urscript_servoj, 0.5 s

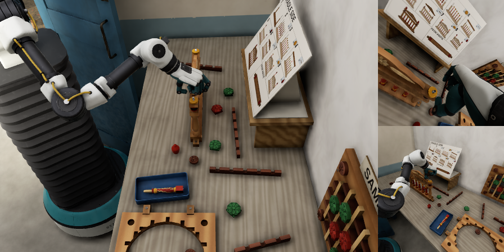R joints 7 53 104 27 -77 43, 464 -527 247, 2 -5 -100, 84 -54 4, 28, tips 16 17 107, 16 76 107, 6 43 74, -10 40 66, -21 39 59. Torso joints 448. Base. Camera 42 -1302 1024, 31 61 -73, 86 -51 -6
servoj([0.1271, 0.9334, 1.8069, 0.4764, -1.3465, 0.7523])
rq_move(182)
set_thumb([0.016, 0.017, 0.107])
set_index([0.016, 0.076, 0.107])
set_middle([0.006, 0.043, 0.074])
set_ring([-0.010, 0.040, 0.066])
set_little([-0.021, 0.039, 0.059])
set_torso([0.448])
set_base([0.000, 0.000, 0.0000])

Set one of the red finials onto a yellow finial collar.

servoj([0.1361, 0.9583, 1.8244, 0.5022, -1.3685, 0.7618])
rq_move(161)
set_thumb([0.017, 0.009, 0.118])
set_index([0.017, 0.088, 0.121])
set_middle([0.005, 0.049, 0.095])
set_little([-0.021, 0.039, 0.060])
set_base([0.000, 0.000, -0.0005])
